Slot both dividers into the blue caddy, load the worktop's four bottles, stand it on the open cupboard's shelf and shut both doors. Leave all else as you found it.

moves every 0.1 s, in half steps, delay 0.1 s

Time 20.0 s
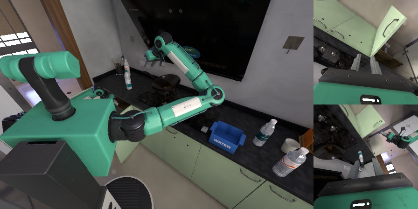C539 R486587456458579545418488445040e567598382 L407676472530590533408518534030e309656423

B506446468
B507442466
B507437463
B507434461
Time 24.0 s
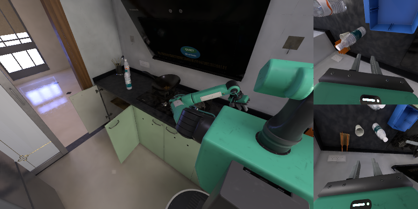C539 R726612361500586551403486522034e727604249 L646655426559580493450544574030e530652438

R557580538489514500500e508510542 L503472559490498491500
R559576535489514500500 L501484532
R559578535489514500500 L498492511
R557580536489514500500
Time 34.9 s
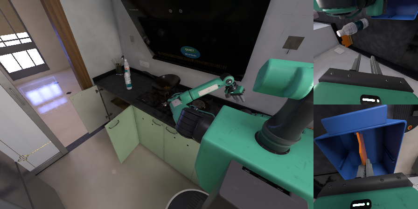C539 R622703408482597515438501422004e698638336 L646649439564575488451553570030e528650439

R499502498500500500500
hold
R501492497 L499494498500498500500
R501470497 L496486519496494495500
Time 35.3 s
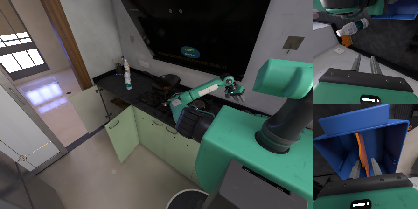C539 R622705408482597515438500422034e698639336 L646649440564575488451553570030e528650439

R503442497 L492474542489492489500
R511420502500504500500 L485456561487490488500
R526414507499512498500 L482442569489490487500
R559432520499524498500e519456495 L485442561491490488500
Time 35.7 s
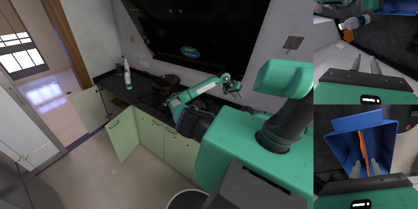C539 R623695409483597515437501423034e700634336 L644644447569571487451560564030e526649440

R589456530497534497500 L490454547493494492500
R605472534495542498500 L497474525496496495500
R607478532495544498500
R608480529497544497500
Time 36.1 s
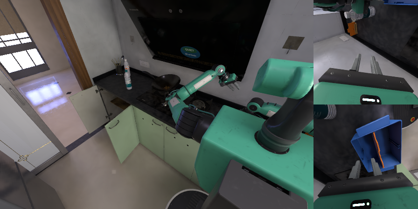C539 R642684416489598516419500442034e706626332 L642635458574565486452566558030e524646441

R608480525497544497500 L499496496
R611484521499544496500e516482485
R612488517499544496500e514484486
R614490512499544496500e513490484
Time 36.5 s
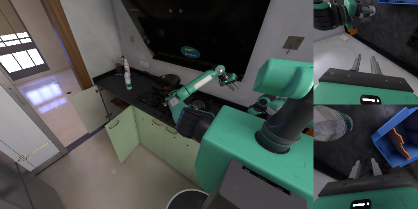C539 R662681421495599516406501467034e708624330 L642635458575565487452566558030e524646441

R614492507499544498500e513490484
R613496499499542498500
R614498495499542498500
R613502488499540498500
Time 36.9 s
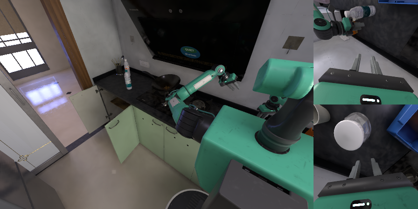C539 R689680423502599515400502501034e713621324 L642635458574565487452566558030e524646441

R613504482501536497500
R609504477502534499500
R610504473502532499500e514498475
R608504469504530499500e515496477
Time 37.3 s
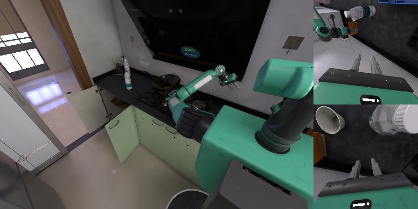C539 R712681420506599514404502528034e716621318 L642635458574565487452566558030e524646441

R607502465504528499500e514498471
R605504462504524499500e513504472
R605504460504522499500e511504472
R606504457504520499500e510500475
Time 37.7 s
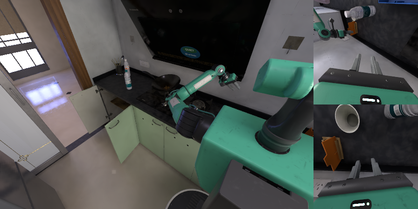C539 R735682413510598514411502545034e720621311 L642635458574565487452566558030e524646441

R604502458506520500500
R603500456506518498500
R599500456506516498500
R586498461504512499500
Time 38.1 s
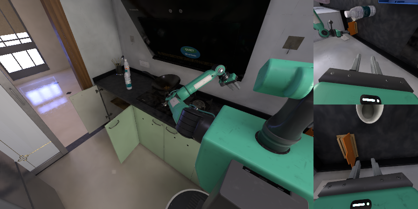C539 R757683404512598516418501557034e722621306 L642635458574565487452566558030e524646441

R565500469504510499500
R534498483
R510498492
hold
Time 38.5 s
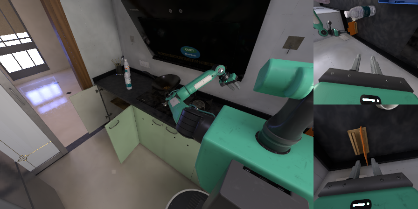C539 R768683399514598517421500562034e722622305 L642635458574565487452566558030e524646441

hold
hold
hold
L500498496
hold
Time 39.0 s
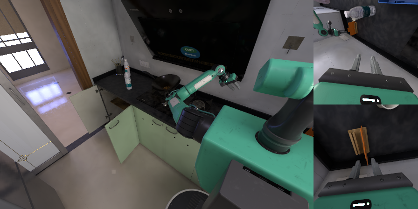C539 R769683399514597517421500562034e722622304 L642635458574565487452566558030e524646441

hold
hold
R497510497500502500500 L497498499
R497524497
R497538497501502502500
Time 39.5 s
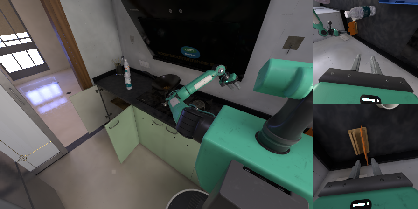C539 R768685399514598517422500562034e722623305 L642635458574565487452566558030e524646441

R497544497e492520518
R497542497e492518518
R497534497e493512516
R497518499e493512516
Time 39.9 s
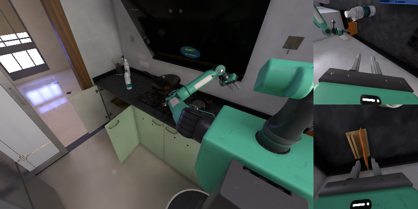C539 R768694399513598517422500563034e721626306 L642635458574565487452566558030e524646441

Re494506513
hold
R499496496
R499498496500500500466
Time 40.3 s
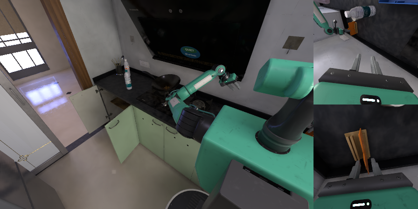C539 R768696399513598517422499563034e721627306 L642635458574565487452566558030e524646441

hold
hold
hold
R497494499
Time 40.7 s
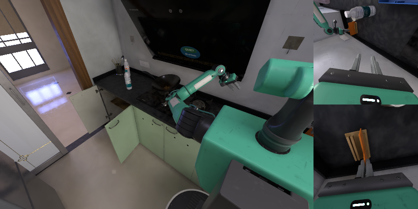C539 R768696399513598517422500563003e721627306 L642635458574565487452566558030e524646441

R497480499
R497462499
R497440497
R497422497
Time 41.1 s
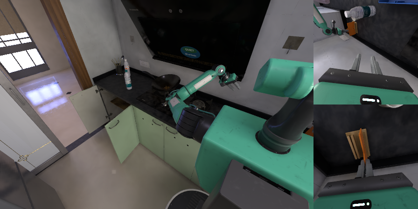C539 R768689399514598517422500563003e722624305 L642635458574565487452566558030e524646441

R499404496
R497394497498498501500
R485392499497492497500e504446505
R468398501493484492500
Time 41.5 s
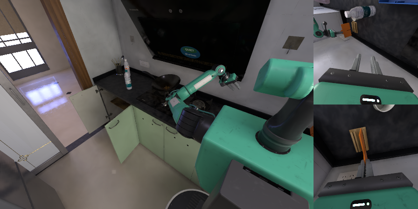C539 R767669399514598517421501561003e724615303 L642635458574565487452566558030e524646441

R438422505484468487500
R412450510478452481500
R398470520479440478500
R397476527482434481500
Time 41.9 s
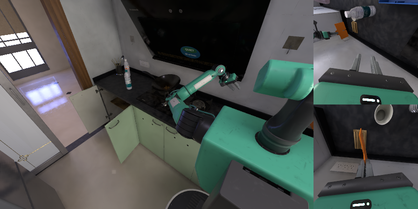C539 R754657401521597510409516538003e724609303 L642635458574565487452566558030e524646441

R397482533485430484500e490484530
R395488540488428485500e487484533
R394492543490426491500e486492535
R394498543490426495500e485498538 Le511506500
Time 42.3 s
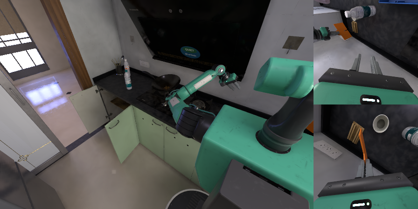C539 R730654410526596514406528480003e722605309 L642635458574565487452566558030e524646441

R394500543493424498500e483498539
R390506538493424503500
R388506532491424505500
R386510527492424507500
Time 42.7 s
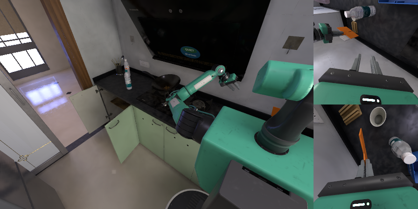C539 R710655418517597519426525438003e719605314 L642635458574565487452566558030e525647441

R386514520491424510500
R385514514491426510500e475512546
R384514506489428511500
R384514500489430511500
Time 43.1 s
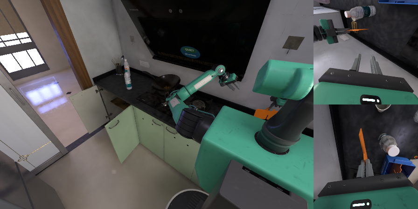C539 R683658422498599516474515405003e713608325 L642635458574565487452566558030e525647441

R385516491489432511500
R387512484488434509500
R389514479488436507500e465512543
R390512476490438506500e460510547
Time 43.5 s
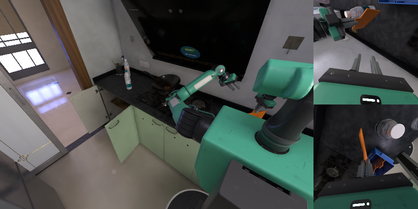C539 R660661420487599503521506402003e707611334 L642635458574565487452566558030e525647441

R392510469490442506500e464510540
R393508462491444505500e462514540
R396512459491446504500e458516542
R399508460491448504500e458510540
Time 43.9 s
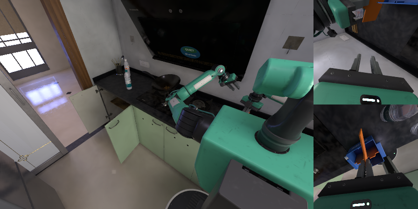C539 R637664413485598490559501419003e699613342 L642635458574565487452566558030e525647441

R414506465493454503500e459508537
R433504470494464502500e468506527
R463502482499480503500
R488500492
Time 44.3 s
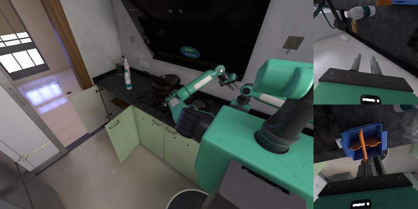C539 R623665408487598482578499437003e692614348 L642635458575565487452566558030e525647441

R500498496500500500500
R501498497
hold
R499500498
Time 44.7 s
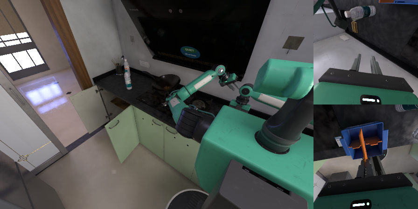C539 R623665407487598482578499437003e692614348 L642635458574565487452566558030e525647441

R502512495
R503526492503500501500
R502524493
R500516494
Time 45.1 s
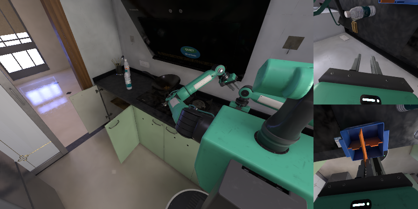C539 R623669407487598483578500437003e693616347 L642635458575565487452566558030e525647441

R499514496
R499520498
R501526497
R501534497
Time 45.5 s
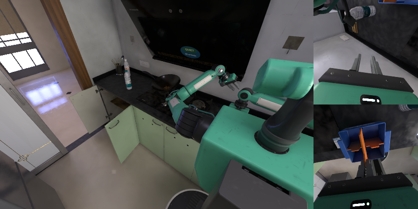C539 R623674407487598483578500437003e693619347 L642635458575565487452566558030e525647441

R501544497
R501552497
R499552498
R499550498e494520500
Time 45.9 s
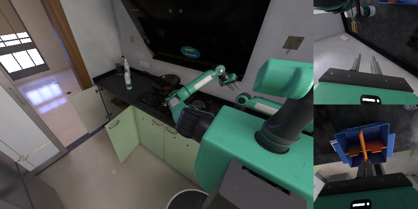C539 R623684407486598483578500437003e692625346 L642635458574565487452566558030e525647441

R501552497
R501556497
R501548497
R501532497
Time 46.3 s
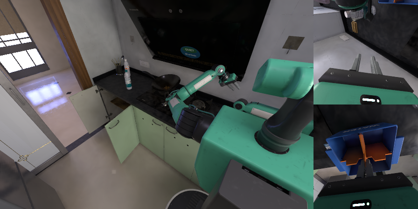C539 R623696407486598483578500437003e691630346 L642635458574565487452566558030e525647441

R500516496
hold
hold
R500514496500500500519
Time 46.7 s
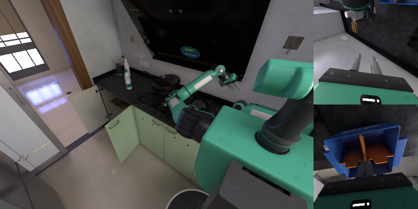C539 R623696407486598483578500437003e690631346 L642635458575565487452566558030e525647441

hold
hold
hold
R500502496 L498498494498500501500
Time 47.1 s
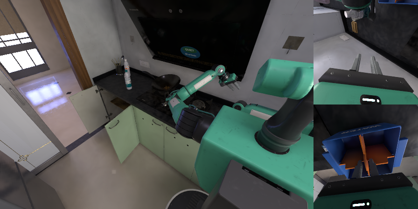C539 R623697407486598483578500437022e690631346 L642635458574565487452566558030e525647441

R499478498 L488502479488500502500
R504450499 L477506462476500505500
R525422493506492500500 L458508447462500508500
R548412486510484498500e544446475 L445506446453500512500
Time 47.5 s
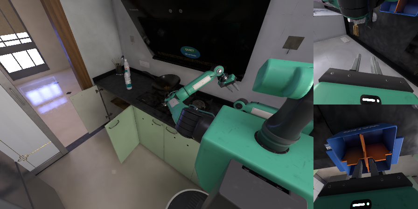C539 R625689407487598484579501439022e693627345 L637637452573565476450573546030e521648440

R571416479512478498500e554444462 L435500459448502516500
R583424481512476498500 L430494475449502518500
R588430483512474498500 L435490493457502517500
R591432486513474495500 L448488503467502515500
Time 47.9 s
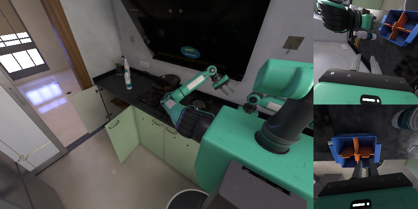C539 R641673404491599491588504453022e705616336 L624636447566560454442579520030e514649438

R592434488515474494500 L469492503480502510500
R595436491515474494500
R600440492515474494500e537462447
R600444493516476492500
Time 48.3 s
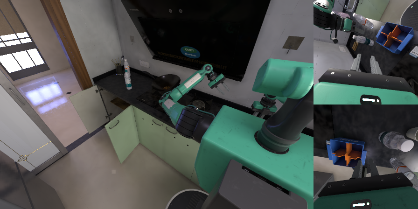C539 R658661403495600499595505469022e712611327 L620635447563558449439578513030e512648438

R601448495518476491500
R600450498518476491500
R589460498514480492500
R570472499512484493500
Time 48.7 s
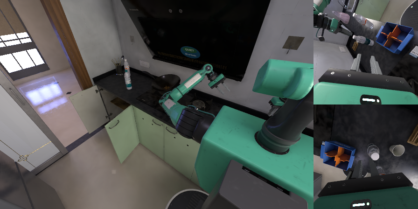C539 R681650402500599512599501488022e720604312 L620635447563559449439578514030e512648438

R538484498
R512494498
hold
hold
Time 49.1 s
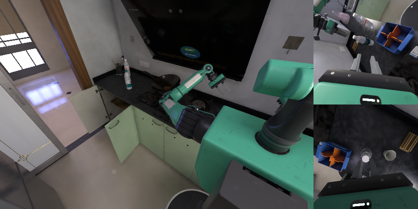C539 R686648403501599515600500492022e722604309 L620635447563559449439578514030e512648438

hold
hold
R500498496
L500498496
R501498497
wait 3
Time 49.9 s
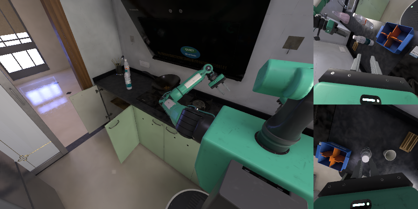C539 R687648402501599515600500492022e722604309 L620635447563559449439578514030e513648438

R500500496500500500538
hold
hold
hold
hold
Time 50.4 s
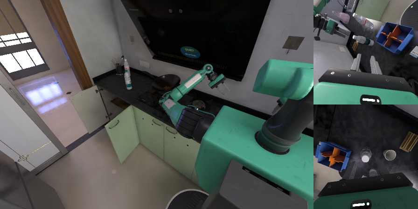C539 R687648402501599515600500492060e722604309 L620635447563559449439578514030e513648438

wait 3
R497512493
R494528490
R495544487e504520494
R496550489502498499500e502518495
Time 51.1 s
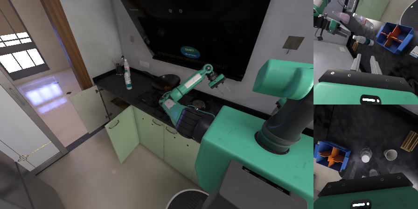C539 R686654401501599515600500492060e722606308 L620635447563559449439578514030e513648438

R498554494
R498552501
R499542503
R498534501
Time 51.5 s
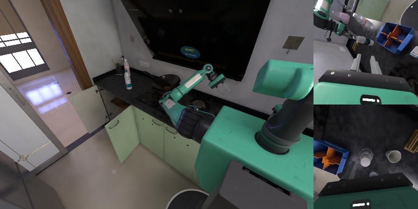C539 R686663401501599515600500493060e722610307 L620635447563559449439578514030e513648438

R499518498
hold
hold
hold
hold
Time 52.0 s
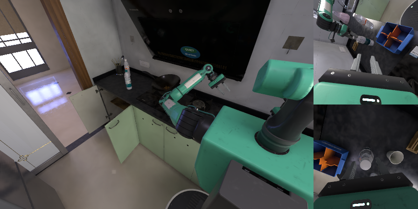C539 R685667401501599515600500493060e722613307 L620635447563559449439578514030e513648438

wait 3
R499498498500500500460
R500498500500500500460
R501498497500500500460
R501498497500500500465
hold
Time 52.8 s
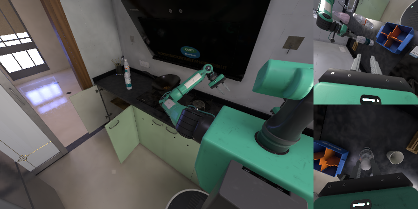C539 R686667401501599515600500493030e722613307 L620635447563559449439578514030e513648438

hold
R499488496
R499474496
R495452498499500498500
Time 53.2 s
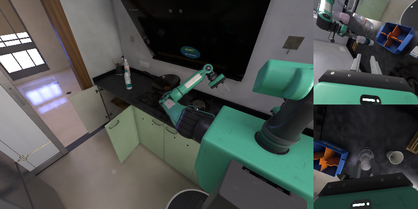C539 R686666401501599515600500493030e722612307 L620635447563559449439578514030e513648438

R487432501497500497500
R469418503493500494500
R447416508490500491500
R429420510490498491500e464444568
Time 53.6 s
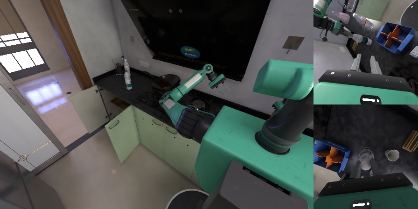C539 R683654402503599513600498492030e721606311 L620635447563559449439578514030e513648438

R419426512493498494500e464448561
R413434512e462458557
R407442510e460466556
R404450511503500503500
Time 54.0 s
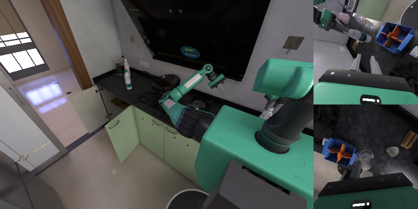C539 R667639405508599508599492493030e714595323 L620635447563559449439578514030e512648438

R398462514507502508500
R403476514508502510500
R418488510510500509500
R444496504507500506500
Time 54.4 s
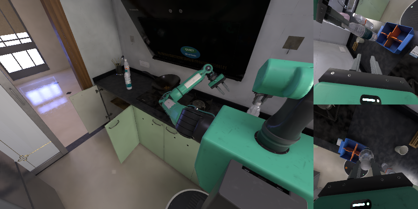C539 R644631409504599512600497492030e704592335 L620635447563559449439578514030e513648438

hold
R495498498501500502500
hold
hold
